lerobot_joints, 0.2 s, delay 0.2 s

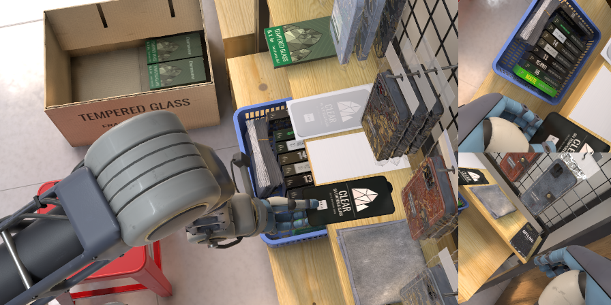R joints -2 21 25 144 -130 29 149, 563 -6 789, 0 0 -100, 100 0 0, 81, tips 13 -10 103, 18 89 104, 3 90 105, -11 90 102. L joints 16 64 -8 114 159 44 0, 729 311 624, 99 -1 -16, 15 -13 98, 14, tips 13 -26 104, 17 -52 105, 4 -53 105, -10 -53 102. Torso joints 407. Camera 588 41 1553, 2 39 -92, 98 -18 -5
{"right_j1.pos": -2.3, "right_j2.pos": 21.3, "right_j3.pos": 24.6, "right_j4.pos": 144.1, "right_j5.pos": -129.5, "right_j6.pos": 29.1, "right_j7.pos": 148.8, "right_grip.pos": 100, "right_thumb_x.pos": 12.5, "right_thumb_y.pos": -10.3, "right_thumb_z.pos": 103.3, "right_index_x.pos": 17.8, "right_index_y.pos": 89.0, "right_index_z.pos": 104.3, "right_middle_x.pos": 3.3, "right_middle_y.pos": 89.6, "right_middle_z.pos": 105.3, "right_ring_x.pos": -10.6, "right_ring_y.pos": 89.9, "right_ring_z.pos": 102.2, "left_j1.pos": 16.2, "left_j2.pos": 63.8, "left_j3.pos": -7.7, "left_j4.pos": 114.2, "left_j5.pos": 158.7, "left_j6.pos": 44.5, "left_j7.pos": 0.0, "left_grip.pos": 18, "left_thumb_x.pos": 13.0, "left_thumb_y.pos": -26.0, "left_thumb_z.pos": 104.2, "left_index_x.pos": 17.5, "left_index_y.pos": -52.3, "left_index_z.pos": 105.3, "left_middle_x.pos": 3.7, "left_middle_y.pos": -53.2, "left_middle_z.pos": 105.3, "left_ring_x.pos": -10.0, "left_ring_y.pos": -53.1, "left_ring_z.pos": 102.2, "t1.pos": 406.8}

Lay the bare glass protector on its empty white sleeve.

{"right_j1.pos": -2.3, "right_j2.pos": 21.3, "right_j3.pos": 24.6, "right_j4.pos": 144.1, "right_j5.pos": -129.5, "right_j6.pos": 29.1, "right_j7.pos": 148.8, "right_grip.pos": 100, "right_thumb_x.pos": 12.5, "right_thumb_y.pos": -10.3, "right_thumb_z.pos": 103.3, "right_index_x.pos": 17.8, "right_index_y.pos": 89.0, "right_index_z.pos": 104.3, "right_middle_x.pos": 3.3, "right_middle_y.pos": 89.6, "right_middle_z.pos": 105.3, "right_ring_x.pos": -10.6, "right_ring_y.pos": 89.9, "right_ring_z.pos": 102.2, "left_j1.pos": 16.2, "left_j2.pos": 63.8, "left_j3.pos": -7.6, "left_j4.pos": 114.2, "left_j5.pos": 158.8, "left_j6.pos": 44.5, "left_j7.pos": 0.0, "left_grip.pos": 3, "left_thumb_x.pos": 13.0, "left_thumb_y.pos": -30.0, "left_thumb_z.pos": 104.3, "left_index_x.pos": 17.5, "left_index_y.pos": -43.1, "left_index_z.pos": 105.8, "left_middle_x.pos": 3.7, "left_middle_y.pos": -45.1, "left_middle_z.pos": 105.7, "left_ring_x.pos": -10.0, "left_ring_y.pos": -44.9, "left_ring_z.pos": 102.2, "t1.pos": 406.8}
